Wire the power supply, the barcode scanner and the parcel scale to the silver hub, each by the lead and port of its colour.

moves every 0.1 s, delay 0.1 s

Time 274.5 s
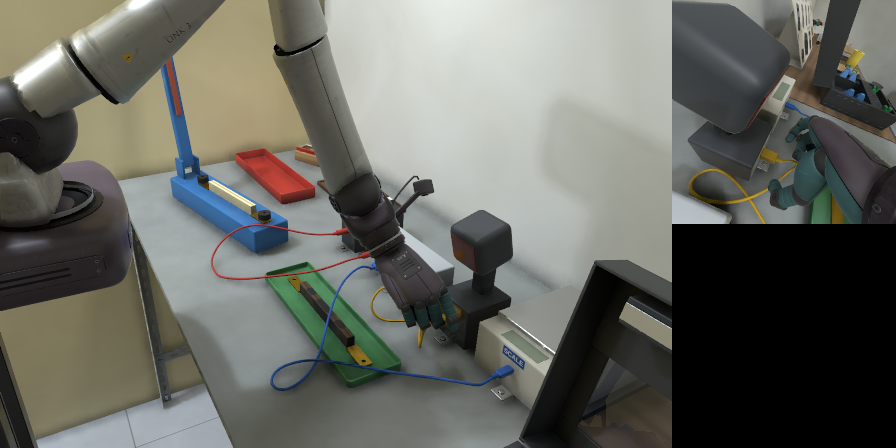C526 R540623429529594516547500412041t515508617i515586618m506543574r490540566l479539559e477493429

R471449483
R466447481
R465450480
R468456482
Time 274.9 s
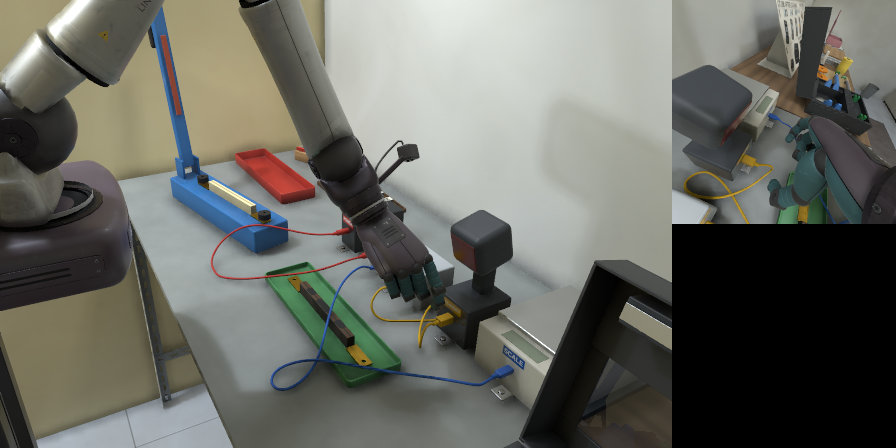C526 R530606424529594516547500412041t515508617i515586618m506543574r490540566l478539560e464477423

R474466484
R482476489
R488486492
R494493496
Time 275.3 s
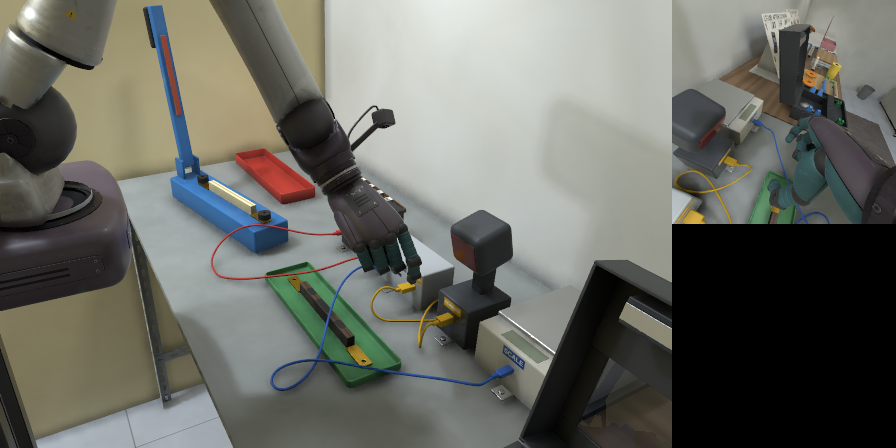C526 R523596420529594516547500412041t515508617i515586618m506543574r490540566l478539560e453469419

R497498497
hold
hold
hold
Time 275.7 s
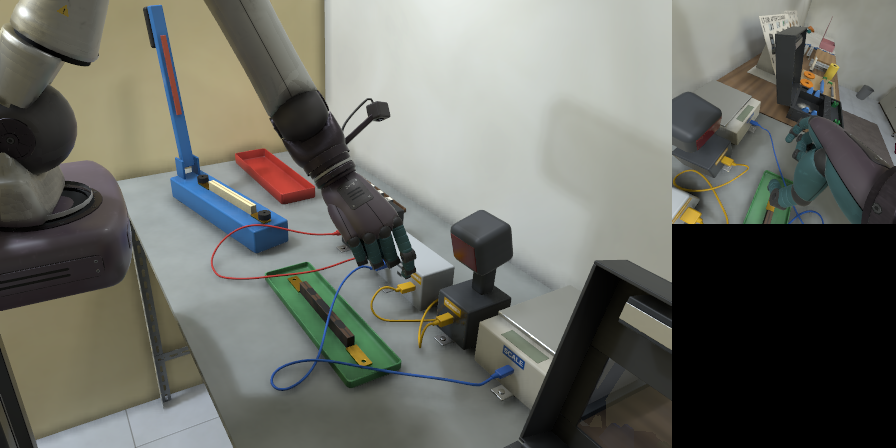C526 R522595419529594516547500412041t515508617i515586618m506543574r490540566l478539560e452469419

hold
hold
hold
hold
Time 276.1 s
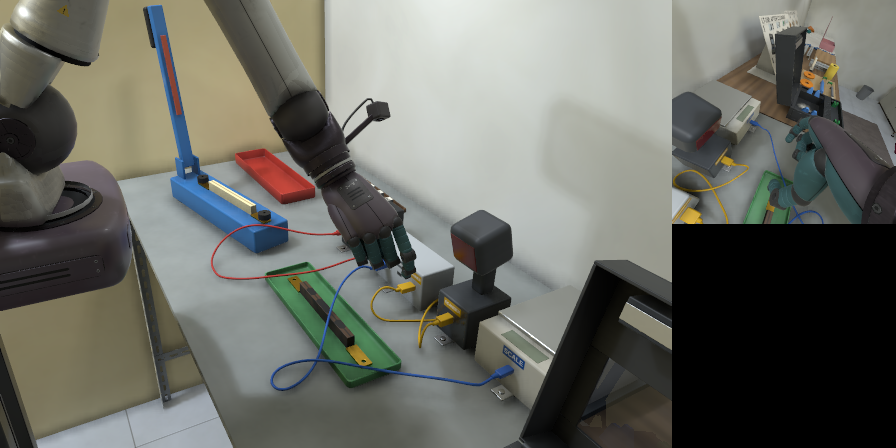C526 R522595419529594516547500412041t515508617i515586618m506543574r490540566l478539560e452469419

hold
hold
hold
hold
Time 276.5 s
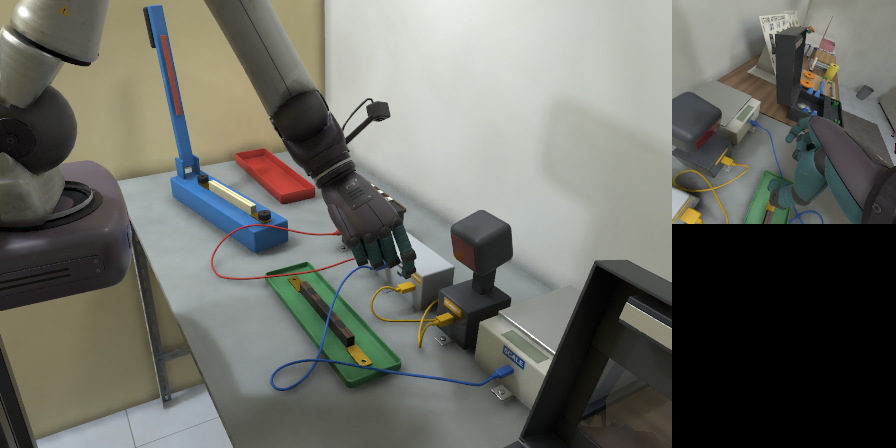C526 R522595419529594516547500412041t515508617i515586618m506543574r490540566l478539560e452469419

done
